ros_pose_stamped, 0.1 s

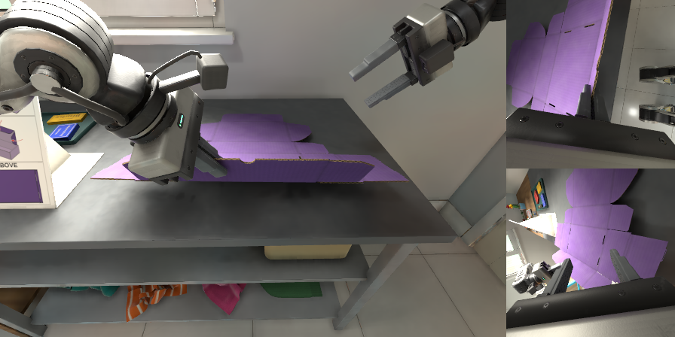R 489 -279 209, 14 73 -67, 10 -69 -72, 66. L 386 -1 142, 27 -49 -83, -91 16 -39, 3. Base. Head -9 40. Camera 124 -13 353, 76 -12 -64, -16 -99 0
right_pose: {position: {x: 0.4888, y: -0.2791, z: 0.2094}, orientation: {x: -0.915, y: -0.017, z: -0.082, w: 0.395}}
right_gripper: {position: 0.0665}
left_pose: {position: {x: 0.3856, y: -0.0012, z: 0.1423}, orientation: {x: 0.582, y: -0.759, z: 0.288, w: 0.042}}
left_gripper: {position: 0.0028}
base: {forward: 0.0000, left: 0.0000, turn_left: 0.000}
head: {pan: -0.158, tilt: 0.696}

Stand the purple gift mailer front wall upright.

right_pose: {position: {x: 0.5142, y: -0.3223, z: 0.1724}, orientation: {x: -0.882, y: 0.082, z: -0.071, w: 0.458}}
right_gripper: {position: 0.0625}
left_pose: {position: {x: 0.3668, y: -0.0288, z: 0.1681}, orientation: {x: 0.579, y: -0.764, z: 0.279, w: 0.053}}
left_gripper: {position: 0.0000}
base: {forward: -0.0001, left: 0.0000, turn_left: 0.000}
